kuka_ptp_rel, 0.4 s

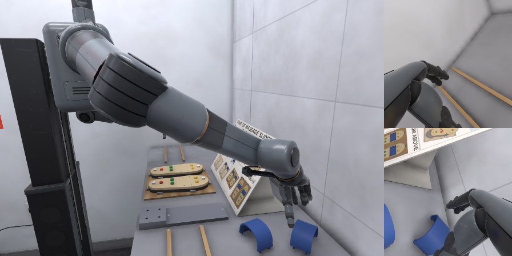R joints 24 70 -54 92 63 -23 -11, 582 -388 112, 15 -18 -97, 79 62 0, 96, tips 17 -13 122, 29 104 124, 6 107 125, -13 40 67. L joints -28 30 -10 127 -13 -86 79, 359 400 159, -1 0 -100, -47 -88 0, 96, tips 16 13 122, 29 -106 123, 6 -107 125, -13 -40 67. Torso joints 817. Base. Camera 174 -812 479, 26 94 -23, 96 -27 -3

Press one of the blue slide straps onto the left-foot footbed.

R: PTP_REL {A1 3.29, A2 -7.00, A3 -0.43, A4 -10.15, A5 -1.27, A6 -0.68, A7 0.76}
R: GRIP(95.6)
L: PTP_REL {A1 -0.12, A2 -0.01, A3 -0.01, A4 0.11, A5 -0.07, A6 0.02, A7 0.03}
